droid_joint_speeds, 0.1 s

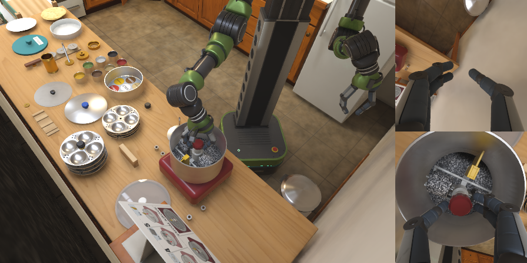R joints 32 50 39 38 -95 78, 665 -507 224, 2 -3 -100, -34 -94 2, 45, tips 0 -32 146, 12 30 146, -12 30 147. L joints -26 22 104 -45 -107 -94, 603 56 337, 33 -11 -94, 28 96 -1, 28, tips 0 23 146, 12 -23 147, -12 -22 146. Torso joints 833. Base. Camera 1250 -586 1064, -61 8 -79, 6 100 5

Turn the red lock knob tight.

[-0.15, 0.18, -0.29, -1.00, -0.51, -2.01, 0.64, 0.000, 0.000, 0.000, 0.000, 0.000, 0.000, 0.000, 0.000, 0.000, 0.00, 0.00, 0.00, 0.00, 0.00, 0.00, 0.78, 0.000, 0.000, 0.000, 0.000, 0.000, 0.000, 0.000, 0.000, 0.000, 0.000, 0.000, 0.000, 0.00]
